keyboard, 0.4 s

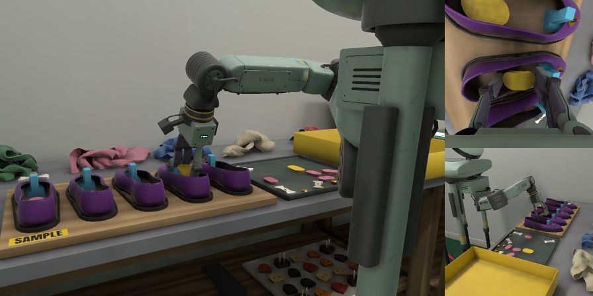R -81 224 817, -20 91 36, -45 -41 79, 60. Base. Camera 1131, 0 21 98, 100 -1 0

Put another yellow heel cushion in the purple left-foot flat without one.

> f8 z8
